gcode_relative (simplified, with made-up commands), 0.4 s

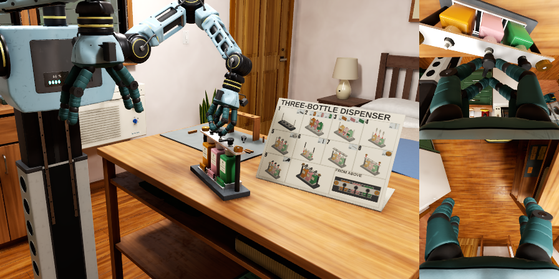R 555 -125 382, 0 0 -100, 0 100 0, 112, tips 19 -66 131, 19 66 131, -19 66 131, -19 -66 131. L 322 389 194, -5 -37 -93, 100 -6 -3, 17, tips 18 16 130, 19 -17 131, -19 -5 126, -19 5 127. Base. Camera 1198 -445 548, -70 64 -31, 67 74 1

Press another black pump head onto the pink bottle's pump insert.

T2 G91 G1 X-0.6 Y0.5 Z-7.8 A0.0 B0.0 C0.0 S1.6
